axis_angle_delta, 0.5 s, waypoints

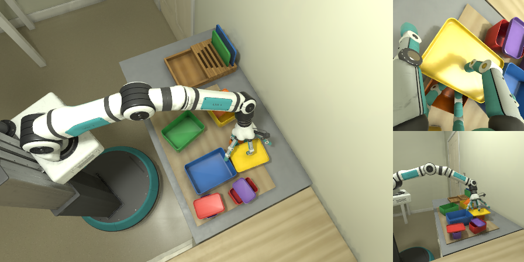R 614 -499 74, -20 -42 -88, -75 64 -14, 154, tips 0 -111 136, 31 -10 146, 67 92 133, -18 25 147, -30 -9 147. Base. Camera 227 -546 1104, 26 23 -94, 71 -71 2

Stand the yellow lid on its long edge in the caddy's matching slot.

position: -0.2 -0.4 1.2; rotation: -0.91 0.42 0.00 14.4; gripper: 15.4; thumb: 0.0 0.0 0.0; index: 0.0 0.1 0.0; middle: 0.0 0.0 0.0; ring: 0.0 0.0 0.0; little: 0.0 0.0 0.0
base: 0.0 0.0 0.0
